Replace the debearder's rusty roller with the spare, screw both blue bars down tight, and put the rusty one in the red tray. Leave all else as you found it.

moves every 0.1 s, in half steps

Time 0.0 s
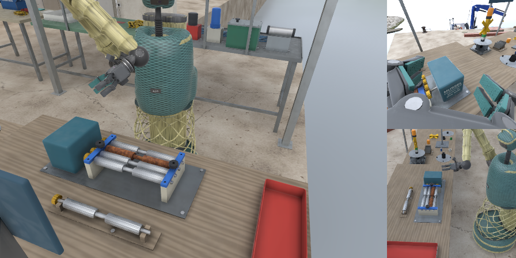C536 R408616473433541438447532579112e357523549

hold
B500500502
B500500508
B500500516
B500500524
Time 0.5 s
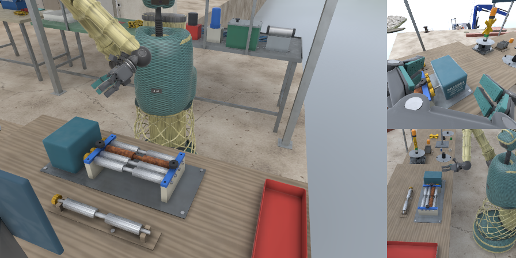C536 R412616472435541436445532577112e359523547

R503500500 B500500531
B500500538
B500500546
R501500499 B500500552
B500500558
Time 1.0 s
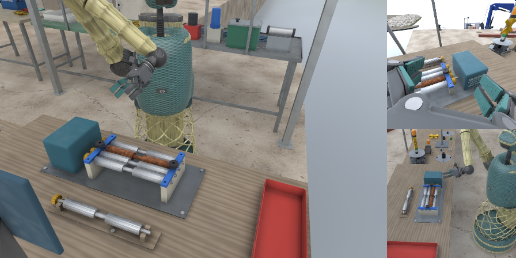C536 R437616466446541426433532567112e371523532

R503500500 B500500563
B500500569
B500500573
B500500576
B500500579
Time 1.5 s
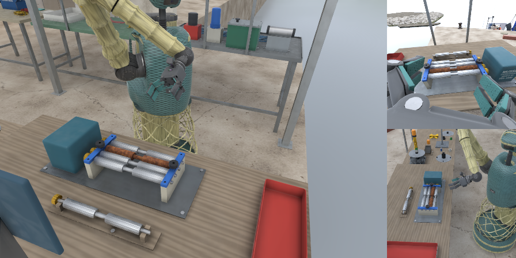C536 R478616465468541415417532546112e396523512

R501498501 B500500581
B500500583
B500500584
B500500583
B500500582
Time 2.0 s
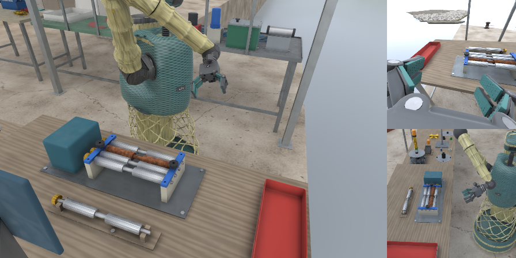C536 R524616479496541409407532518112e431523498

B500500581
B500500579
B500500575
R500500500 B500500571
B500500567
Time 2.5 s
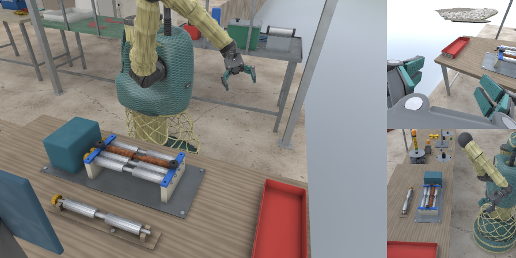C536 R560616503522541412406532491112e466523495

B500500562
B500500556
B500500550
B500500544
R499500499 B500500537
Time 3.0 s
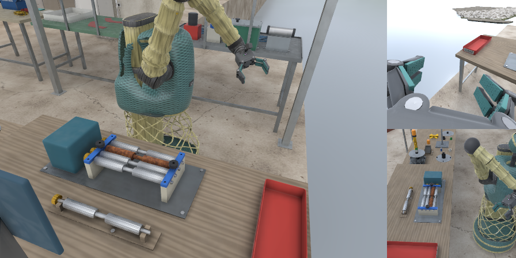C536 R580616525539541417409532473112e491523499

B500500529
B500500521
B500500514
R499498499
B506500501
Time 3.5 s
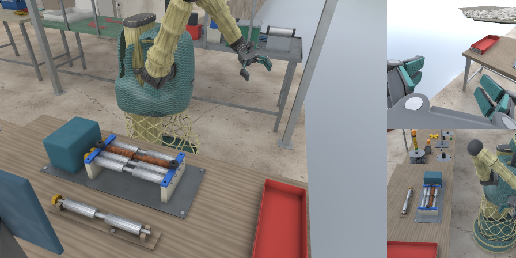C536 R585615532544541420411532468112e499523502

B519500499
R504504499 B532500499
B543500500
B552500500
B558500500
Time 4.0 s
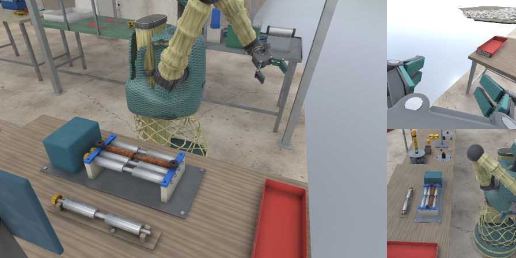C536 R605615524544541420411532468112e516523495

B561500500
B560500500
B555500500
B546500500
B534500500
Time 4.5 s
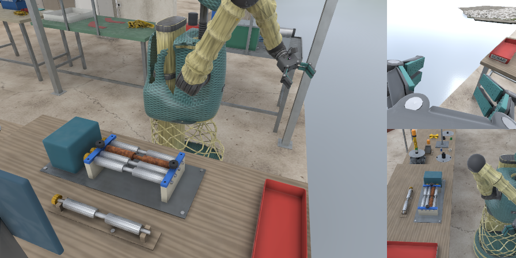C536 R633616514543541420411532468112e544523485

B521500500
hold
B501500495
B500500487
B500500478
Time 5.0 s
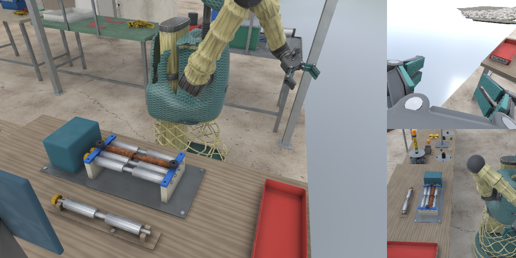C536 R633616510541541419410532470112e548523483

B500500470
R497498500 B499500463
R497498500 B499500455
B500500448
B500500442
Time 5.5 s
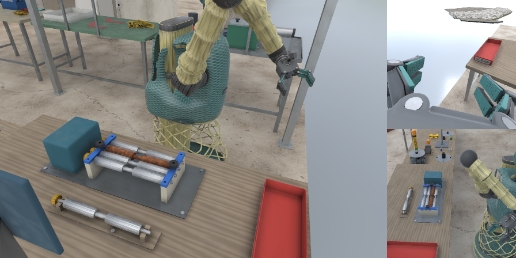C536 R617616491528541413406532485112e530523478

R499500499 B500500437
B500500431
B500500427
B500500423
B500500420
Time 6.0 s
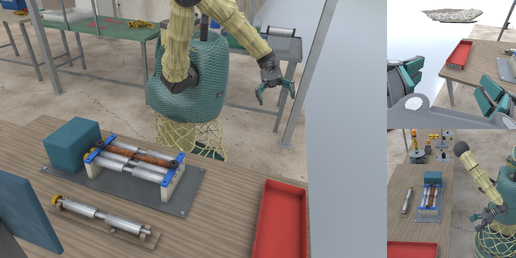C536 R584616466503541409406532511112e497523477

B500500418
B500500418
B500500417
B500500418
B500500419
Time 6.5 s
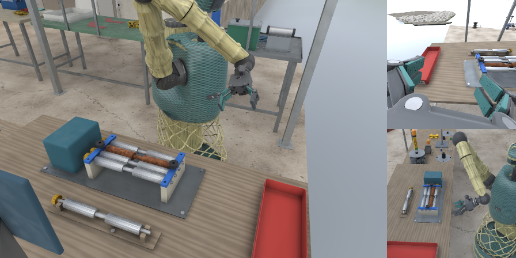C536 R540616449475541412414532539112e461523486

B500500421
B500500424
B500500428
B500500433
B500500438
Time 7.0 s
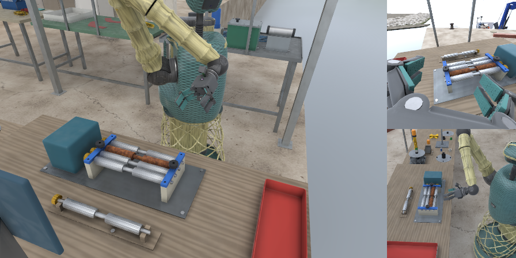C536 R498616446452541422428532561112e432523504

B500500444
B500500450
R503500500 B500500458
B500500465
B500500473
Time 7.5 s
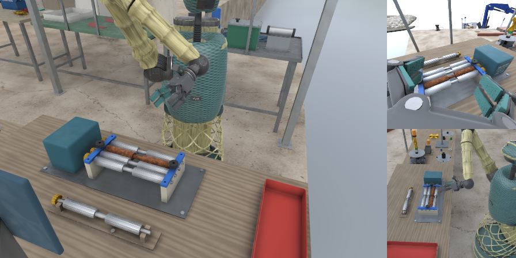C536 R474616450440541431439532572112e417523520

B500500481
R503500500 B500500489
R504500499
hold
hold
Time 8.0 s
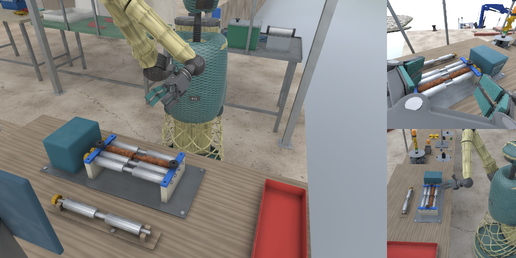C536 R470616451438541433441532574112e414523523

hold
R506504489494520473496
R511508476487542444491e476524471
R511512468482558433500e475532463
R513514467481566431496e480530464
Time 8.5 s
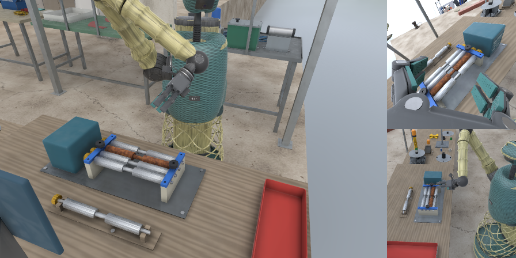C536 R472618446438560449486555582101e411527518

R516512467478572437500e490526466
R516510467477576442495e496522469
R514512465477580448500e504518472
R514512465475584452496e508514473
R516512467475588458500e513512475
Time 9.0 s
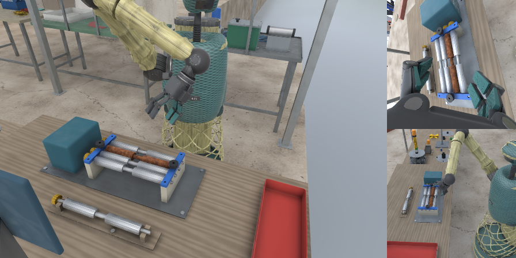C536 R476621437448582477569557546089e411533510

R516512467475588463496e517508480
R516512467473590468500e519506483
R516510467474592472495e521502484
R514510465476594473500e525500486
R514510465477594478496e526498490
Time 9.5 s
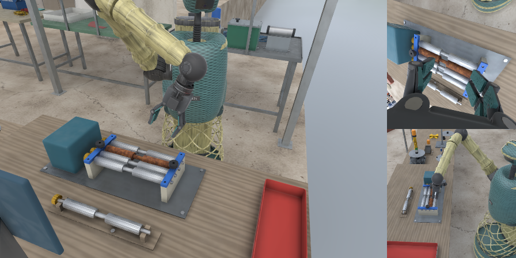C536 R480624427462592497585534461077e417534505

R516512467477594480500e527498491
R516512467477596483495e527496494
R516512464478596485500e527496494
R516510464478596485496e527494497
R514512465478598485500e528492501
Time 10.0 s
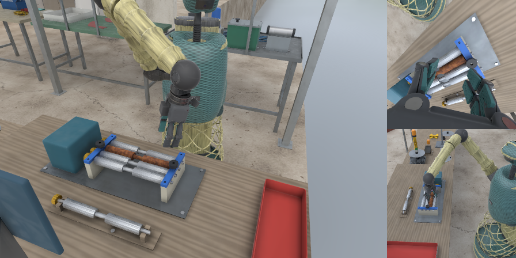C536 R484627418479598506522510403066e425533502

R516512467481598485496e528490504
R516512464482596484500e530490503
R516512464484596485496e528488504
R514516468487590485500e539484510
R511516474488578484500e566472522
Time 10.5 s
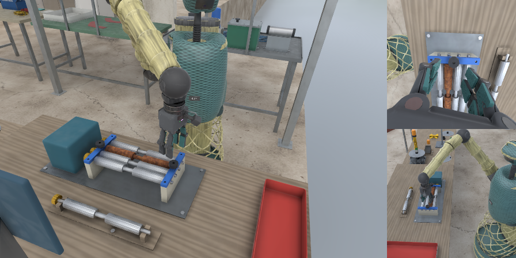C536 R488632409497600503438500421058e434530503

R508510485492546491500e557476521
R504500496496516498500
hold
hold
hold
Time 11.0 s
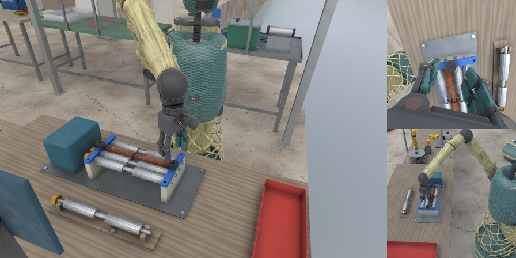C536 R489632407500600500428500431058e441527506

hold
hold
hold
hold
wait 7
R499518501500510500486e524496503
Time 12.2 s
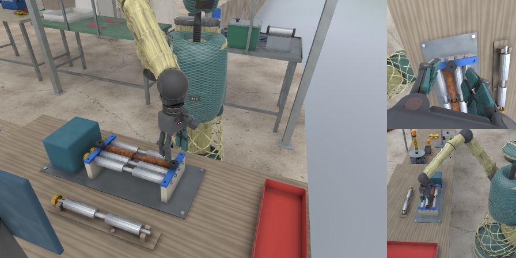C536 R489633407500600500428500431058e441527506

R499538501500518500500e551494502
R504550502500516500500e558498499
R503552500500512500500e555502496
R500548500e553504495
R500540500e545504496
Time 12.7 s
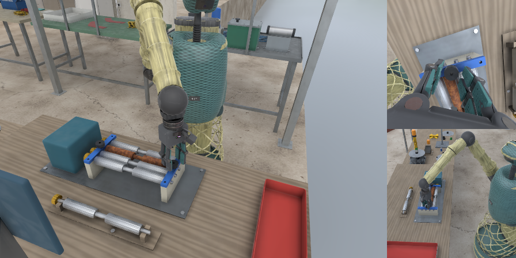C536 R489646407500600500420500440044e455527505

R500522500e527502497
hold
R499500501
hold
R503500500500500500460
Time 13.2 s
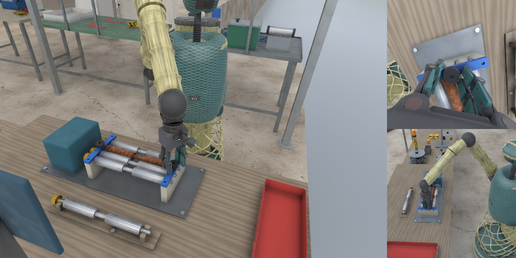C536 R489648408500600500420500440044e459527505

R501498499499500499460
R500500500500500500460
R501500501500500500469
R501500501500492500500
R501500501500454500500
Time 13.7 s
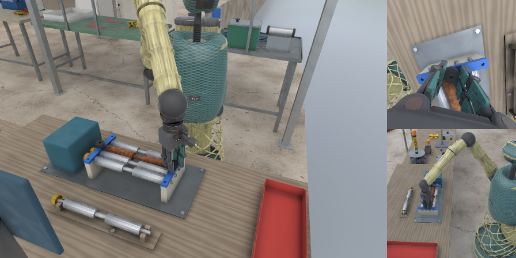C536 R489648407500600500424500435029e458527504

R501500501500414500500e431512484
R500500500500396500500
R500500500501392499500e413526476
R500500500501392499500e411530473
R500500500501392499500
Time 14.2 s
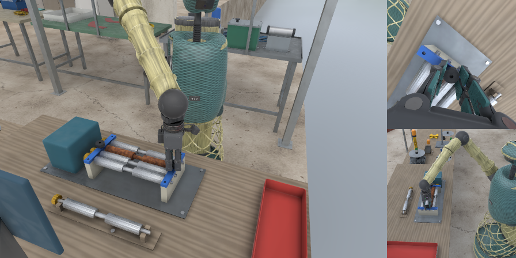C536 R489648407500600500512500401029e439532499

R500500500501392499500e419538474
R499500501501392499500
R497500500501392499500e428546474
R497500500503392500500
R497500500503392500500e439550474
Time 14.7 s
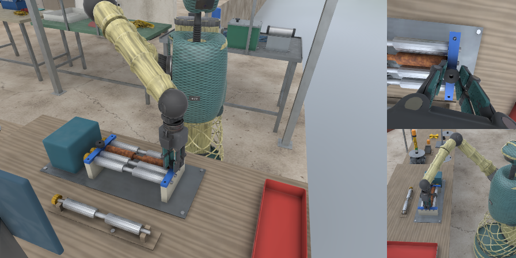C536 R489648408500600500591500458029e420543493

R497500500503392500500
R497500500503392500500e452548476
R497500500501392501500
R497500500500392500500e460548480
R497500500500394500500
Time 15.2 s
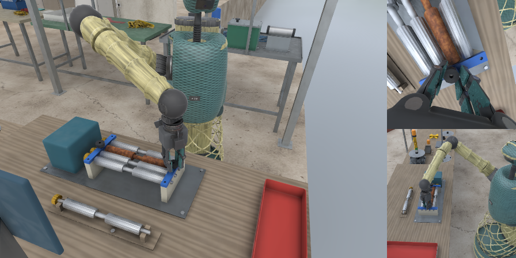C536 R489647408500600500583500555029e407555487

R497500500500392500500e467546481
R500500500500392500500
R500500500500392500500e473544482
R500500500500392500500
R500500500500392500500e478542485
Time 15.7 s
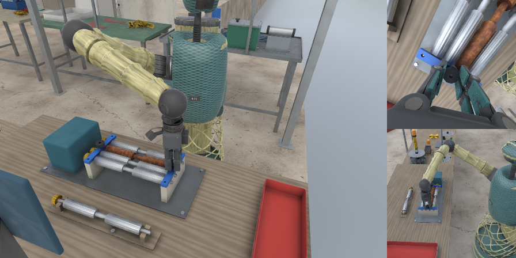C536 R489647407500600500497500600029e399566483

R500502500500392500500
R500502500500392500500e482538486
R500502500500392500500
R501502501500392500500e484536488
R501502501500392500500
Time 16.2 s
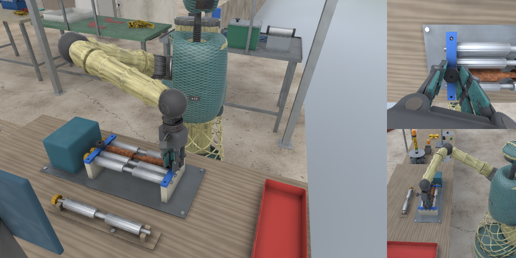C536 R489647407500600499413500550029e394576480

R501502501501394499500e488534490
R501502501501396499500e488536490
R501502501501396499500
R500502503501396499500e492530491
R500502503501398499500
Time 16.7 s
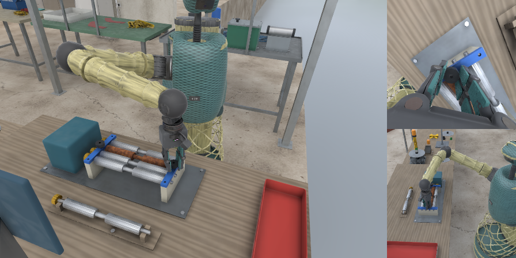C536 R489647407500600499410500456029e392584477

R500502503501400499500e493530490
R500502503501428499500
R500502503501468499500
hold
hold
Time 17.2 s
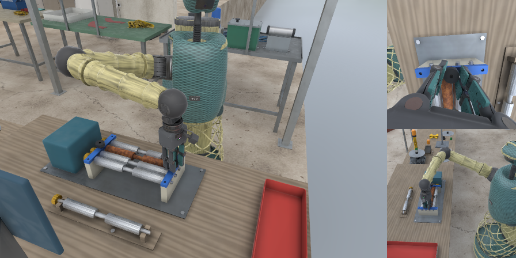C536 R489647407500600499436500423029e391588476

R499502501503502500513
hold
R500502503
R501500501500500500500
R504500502500512500500
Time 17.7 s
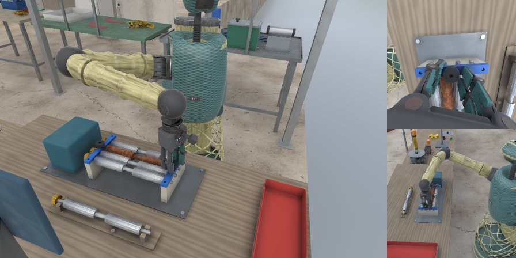C536 R488647407500600500435500424042e391588476

R503500500500552500500e503490503
R500498500500588500500
R500498500500604500500e507476507
R501498501499606501500
R500500500499604501500e508472509
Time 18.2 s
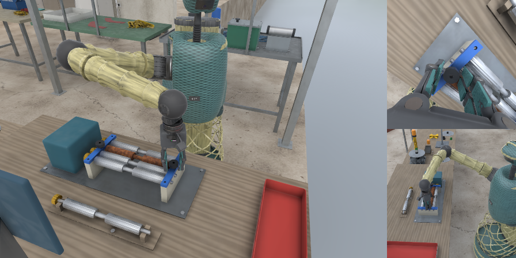C536 R489648407500600499400500498042e392583478

R500498500500604500500
R501498501500604500500e510472508
R503498500500604500500
R501500501500604500500e514470509
R500498500500606500500
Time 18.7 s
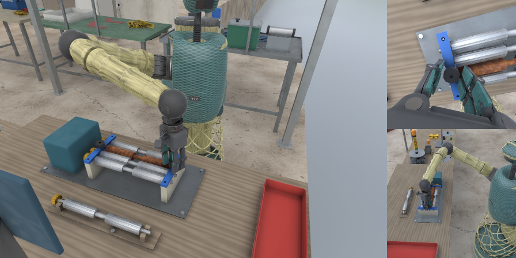C536 R489648408500600500442500582042e395574480

R500498500500606500500e516466512
R500498500500604500500
R501500501501604501500e521466511
R500498500501604501500
R500498500499604501500e522462512
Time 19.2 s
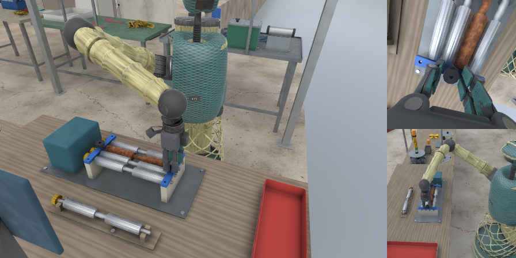C536 R489647407500600500537500593042e400565484

R503498500499604501500
R500500500500604500500e528462515
R500500500500604500500
R500500500500604500500e533460516
R501496501500606500500
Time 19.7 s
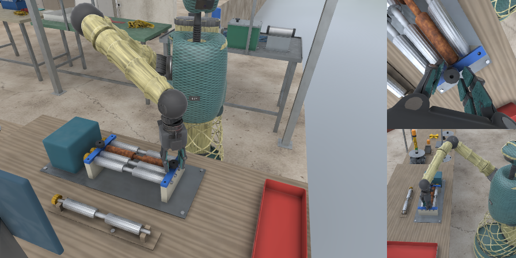C536 R489647407500600500598500521042e408554488

R500498500500606500500e539458519
R500498500499604501500
R500500500499604501500e547460519
R503498500500604500500
R500498500500604500500e556462520
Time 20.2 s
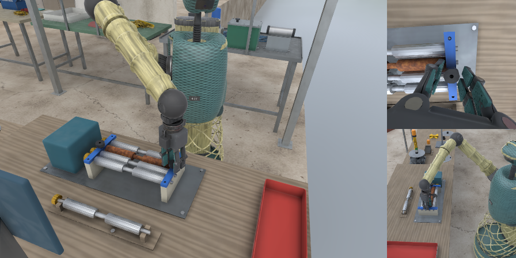C536 R489647407500600500571500429042e421542493

R500498500500604500500
R501498501500602500500e563462521
R503500500500604500500
R501500499500604500500e571468522
R500498500499604501500
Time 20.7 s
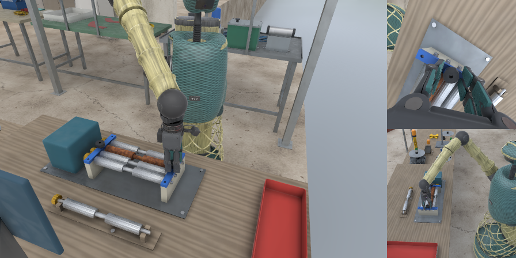C536 R489647407501600500481500402042e439532499

R501498501499604501500e577474522
R501498501500604500500
R500500500500604500500
R500500500500590500500e574490519
R503498500500550500500
